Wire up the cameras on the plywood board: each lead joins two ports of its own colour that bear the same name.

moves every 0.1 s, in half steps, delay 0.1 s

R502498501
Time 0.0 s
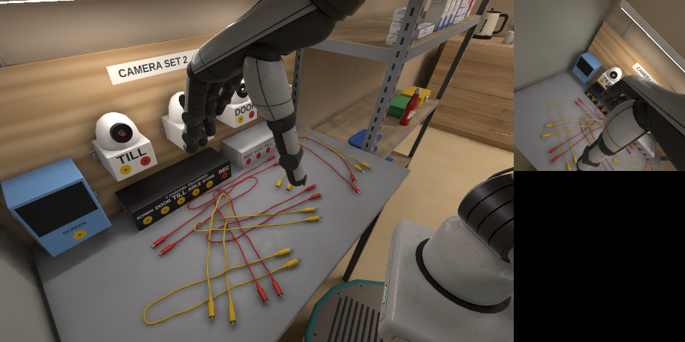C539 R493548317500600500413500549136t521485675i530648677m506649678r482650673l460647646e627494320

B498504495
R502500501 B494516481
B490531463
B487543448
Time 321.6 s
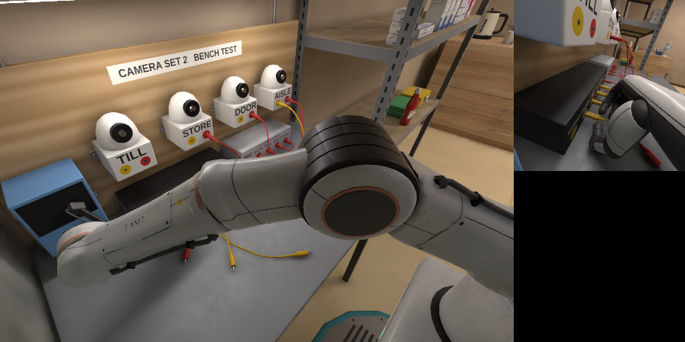C539 R440634362485587547567474569008t524545655i525588656m509562604r486558592l469557582e522540296

Ri501495500
Rt500503500i500495500
Rt500502500i500495500
Rt500503500i501495500
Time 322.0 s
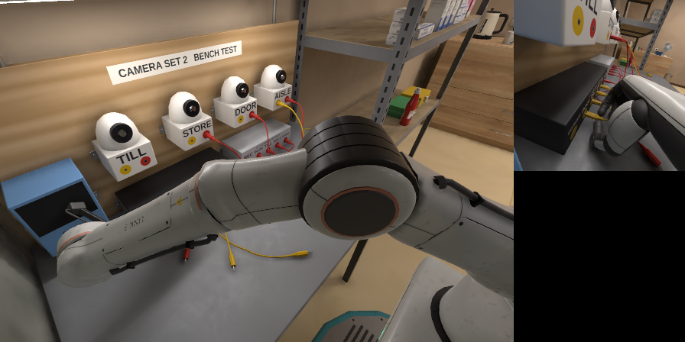C539 R440634362485587547567474569001t525550655i526583657m509562605r486557594l470556584e522541296

Rt500503500i500500499
Rt500504500
Rt501504497i501494497r500500499
Rt502513493i503484493m500500496r500500496l501500497
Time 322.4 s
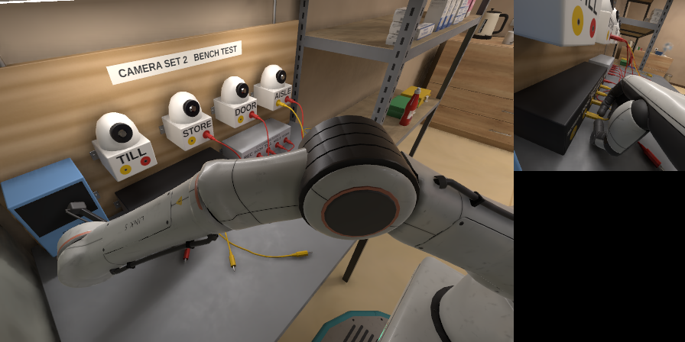C539 R440634362485587547568474569000t524553655i526581657m509562605r486557594l470556584e522540296

Rt503521487i505476486m500499495l501501496
Rt504523487i505476485m500500495r500500496
R500496500t504524486i505476485m500500495r500500496l501501496
Rm500500496r500500496
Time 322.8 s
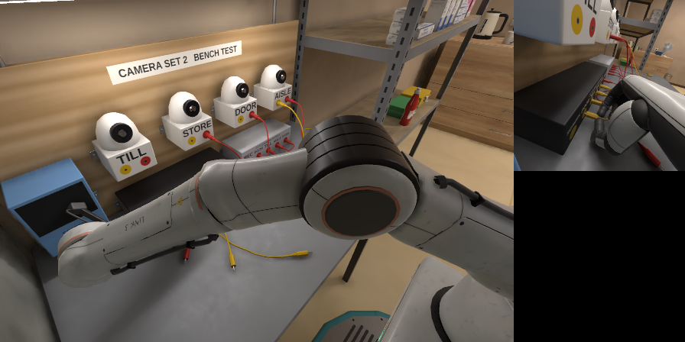C539 R441634362485587547568474569000t524555654i526577655m509561600r486557590l470556581e522540296

Rm500500496r500501496l500501497
Rt504525485m500500496r500501496l500501497
Rm500500496r500501496l500501497
Ri505476485m500500496r499501496l500501497
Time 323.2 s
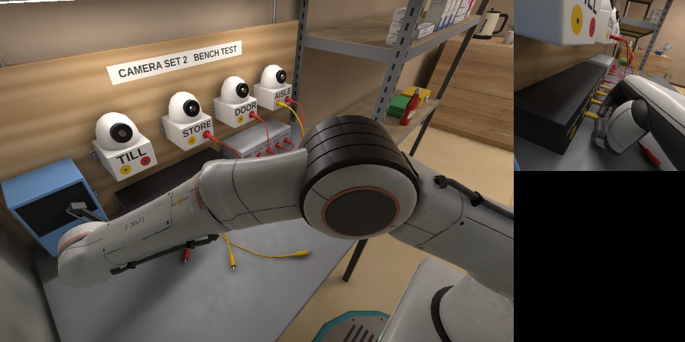C539 R441634362485587547568474569000t524555654i526577655m510562595r486558584l470558576e522540296

R496498502500504500500
R493498502500506500500m500502498r499502498l500501498
R491498505
R489498507502500501500
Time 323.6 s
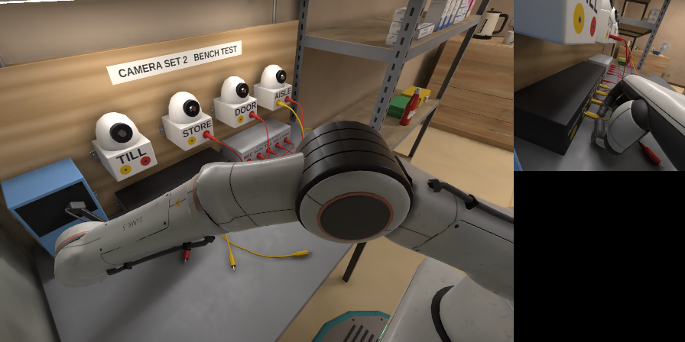C539 R441634361487587547569474567000t524556654i526577656m510562590r486559580l469559573e521542296

R486496507500500500500
R484494507498502499500
R484494507497504497500
R486494507495504496500
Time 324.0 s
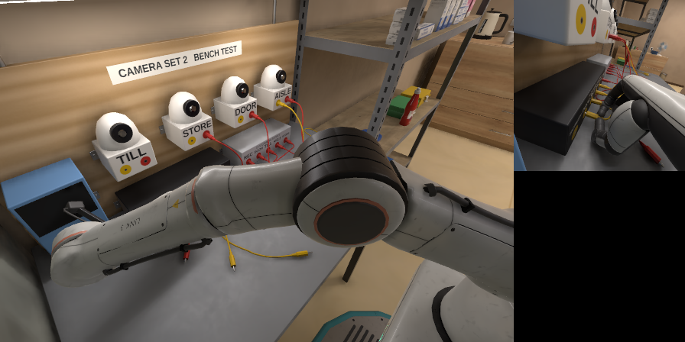C539 R440634362487587548570474566000t524556654i526577656m510564590r485560580l469559572e521544296

R486494504495504496500
R486492504
R486492507498500499500
hold
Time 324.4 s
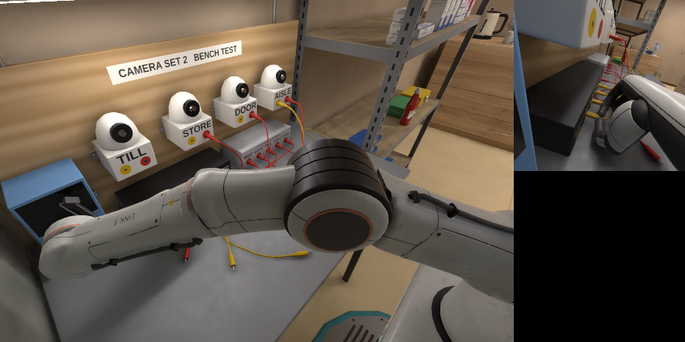C539 R439634362491589546572474564000t523557654i526578656m510564590r485560580l469559572e519548297

R488496508502498501500
R488498508503494503500
R488498508
hold
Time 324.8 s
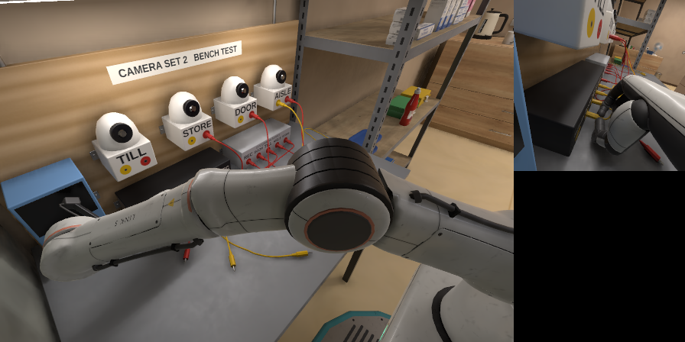C539 R439633362491588546572474565000t523557654i526578656m510564590r485560580l469559572e519547297

hold
R493496505t505520487i505478486r500501500l500500501
R499496502t503506494i502492494m499499506r500498503l500500503
R498496499t501489502i499510500m500496509r500497509l502496507
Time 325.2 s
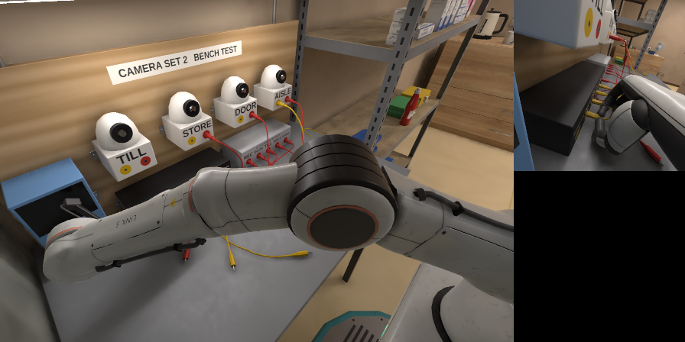C539 R439634362490588547571474565000t523557654i526578656m510564590r485560580l469559572e520546297

R500494497t500483501i498516501m500499508r500497512l502496510
R510484488500496497500t500481502i498517501m500500504
R522474477499490494500t500491501i499509501m499501507r500501504l500500505
R531468466496478492500t500498500i500502500r500500502l500500502
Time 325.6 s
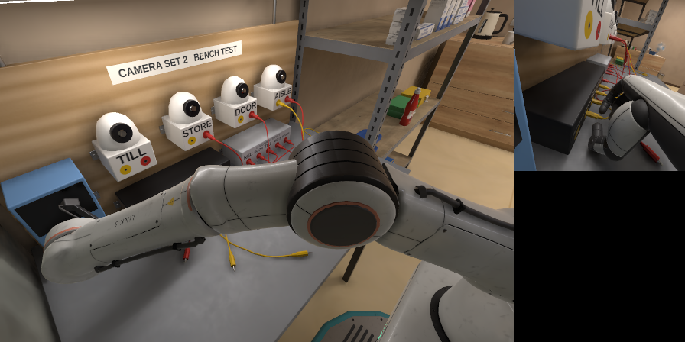C539 R440633361489588546570474566016t524540655i524593656m509562599r486557592l470555583e521544296

R538472464496468489500i500499500r500500501
R542476467496466489500
R541480469495466488500i500499500
R541482472493466489500
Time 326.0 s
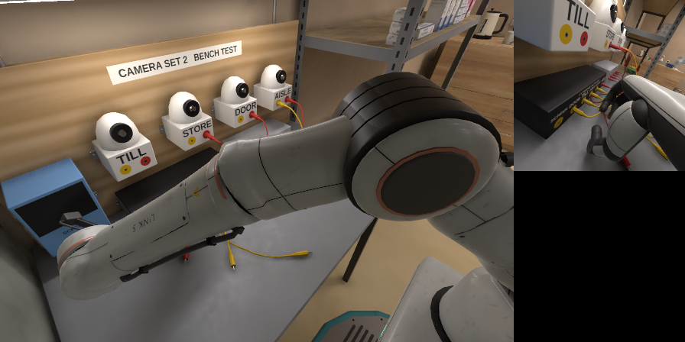C539 R446628354487590542555471578019t524538655i524596656m508562605r486557594l470555585e531527292

R540486473493466489500
R540486476493464489500
R539488480494464492500
R542488483492464494500
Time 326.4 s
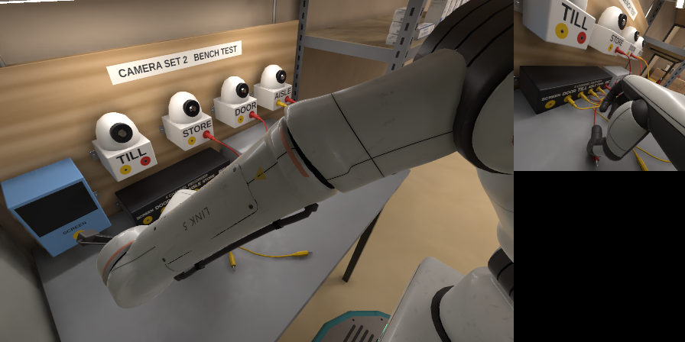C539 R455625346483593533526472592019t524538655i524595656m508562605r486557594l470555585e544513290

R543490486494466492500
R543490489494466492500
R543490491492464494500
R544490497492464494500
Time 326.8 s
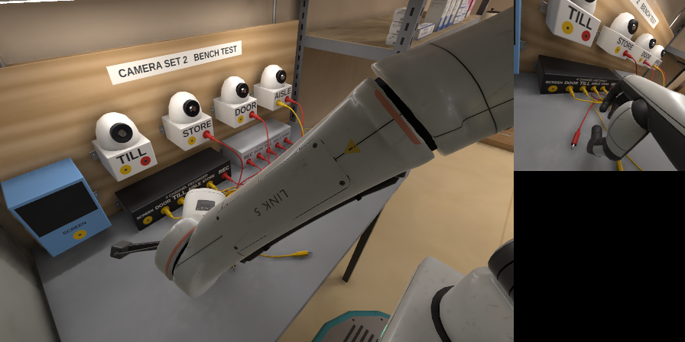C539 R462623343481595525501475597019t524538655i524595656m508562605r486557594l470555585e559503291

R546492501492464494500
R546492507494466495500
R548492511494466495500
R547494515495464493500
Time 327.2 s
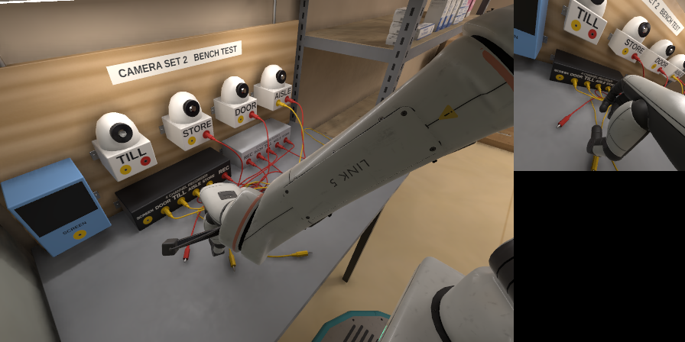C539 R473622342481597514470481593019t524538655i524595656m508562605r486557594l470555585e575496292

R546494522497464495500
R545496527497464495500
R546496530497464495500
R542496531497464495500
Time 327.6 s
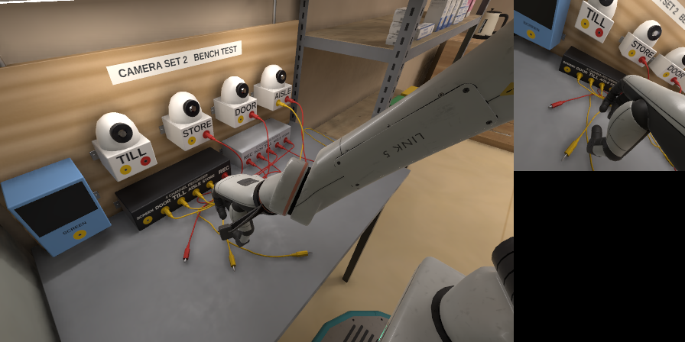C539 R483621346483598506444485581019t524538655i524595656m508562605r486557594l470555585e588493293

R540496533497464495500
R537498533497466495500
R535496533498464493500
R535498533498464493500
